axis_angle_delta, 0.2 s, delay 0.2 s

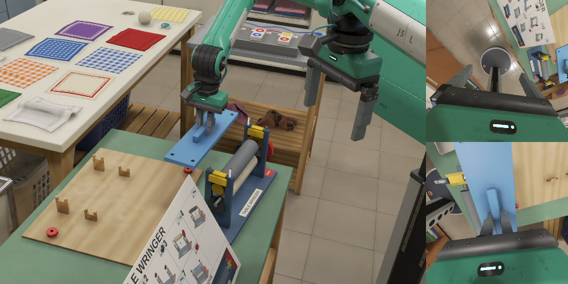R 375 -457 260, 1 -1 -100, 60 -80 1, 18. L 420 56 592, 0 0 -100, 0 -100 0, 110. Base. Camera 952 572 999, -42 -72 -55, -87 48 4

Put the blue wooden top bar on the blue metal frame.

right position: -7.9 4.0 2.4; rotation: 0.03 0.11 -0.99 1.8; gripper: 0.1
left position: 0.0 0.0 0.0; rotation: -0.55 -0.83 -0.02 0.1
base: 0.0 0.0 0.0
